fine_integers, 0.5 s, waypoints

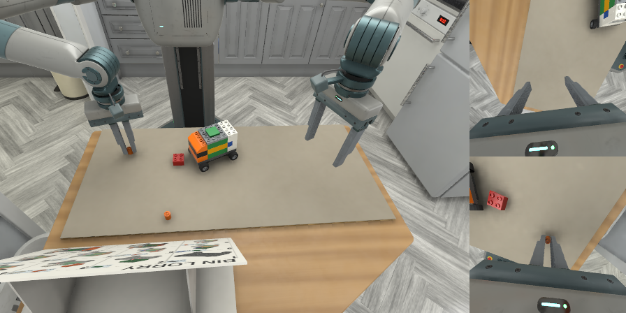R 517 -152 36, 1 0 -100, 29 -96 0, 14. L 651 368 157, 0 0 -100, -90 -43 0, 90. Base. Camera 1064 92 594, -67 9 -74, 8 100 5
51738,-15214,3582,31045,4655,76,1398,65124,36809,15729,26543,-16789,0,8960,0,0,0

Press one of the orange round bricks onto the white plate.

50988,-6349,13364,31041,4656,74,29,65090,36788,15767,26536,-16785,1,8960,2,0,2
